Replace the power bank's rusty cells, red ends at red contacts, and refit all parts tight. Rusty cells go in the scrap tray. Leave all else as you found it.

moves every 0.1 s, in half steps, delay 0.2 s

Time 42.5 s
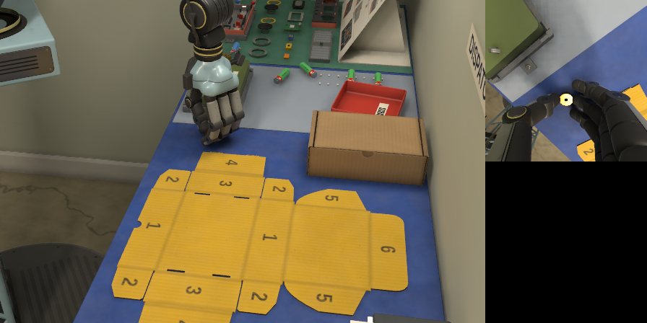C534 R479692564499600500568500426021t500477676i530519678m500521679r470519678e451511576

hold
R500500500
R500502500
hold
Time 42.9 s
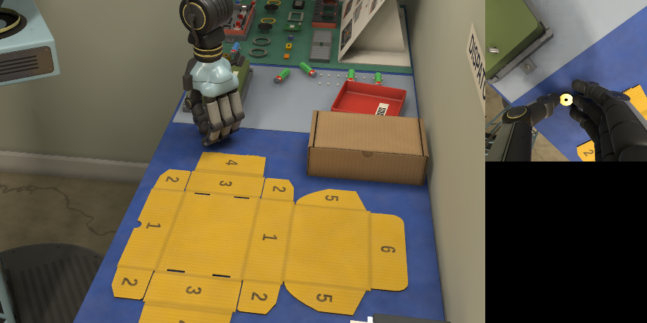C534 R479692564500600500568500427021t500477676i530519678m500521679r470519678e451511575

R500502500500502500500
hold
hold
Rm500498499
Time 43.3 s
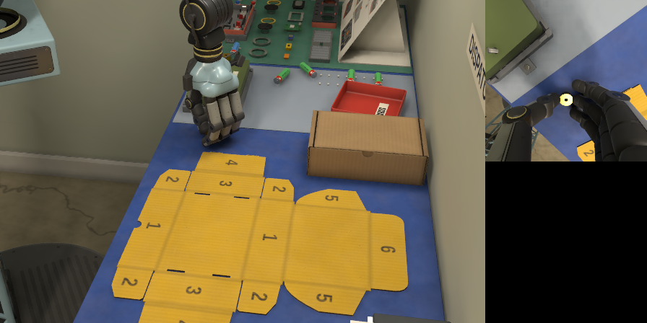C534 R479692564500600500567500426021t500477676i530519678m500522679r470519678e451511575

Rt500501500m500499500
Rt500499500m500501500
R500500500i500501500r500501500
Rt500498500i500502500m500501500r500502500
Rt500498500m500501500
Rt500496500i500504500m500504500r500504500
Rt500492500i500507500m500507500r500507500
Rt500491499i500508500m500507499r500508500
hold
